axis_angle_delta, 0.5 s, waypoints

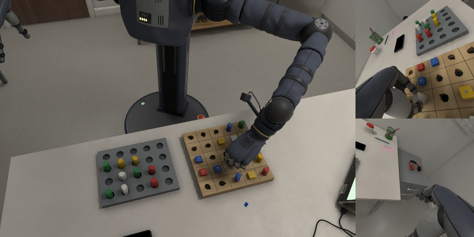R 475 -294 1062, 0 0 -100, 100 0 0, 96, tips 15 -12 123, 21 106 124, 4 106 125, -13 107 122, -28 104 102. L 499 399 802, 1 0 -100, -78 62 -1, 5, tips 15 -31 124, 16 -58 126, 6 -45 63, -10 -42 56, -22 -42 51. Camera 944 346 1526, -60 -18 -78, -30 96 1

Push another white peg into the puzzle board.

right position: 0.0 0.0 0.0; rotation: 0.02 0.01 -1.00 0.6
left position: 0.0 0.0 -1.0; gripper: 0.0; thumb: 0.1 -1.4 -0.4; index: 0.2 1.5 -0.6; middle: 0.0 0.0 0.1; ring: 0.0 0.0 0.0; little: 0.1 0.0 0.0
